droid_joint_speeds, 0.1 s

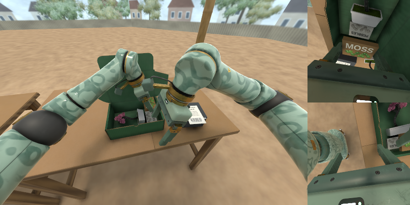R joints 94 37 -58 127 -123 115 -41, 437 -75 888, -1 37 -93, 100 1 0, 98. L joints 97 1 -62 67 -140 113 113, 610 -73 843, -1 -34 -94, 100 -1 0, 84. Torso joints 137. Base. Head -12 42. Camera 248 -18 1172, 73 -16 -67, -21 -98 0

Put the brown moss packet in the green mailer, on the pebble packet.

[0.00, 0.00, 0.00, 0.00, 0.00, 0.00, 0.00, 0.11, -0.12, 0.02, -0.02, 0.04, -0.03, -0.09, 0.03, 0.26, 0.000, 0.000, 0.000, 0.00, 0.00, 0.00]
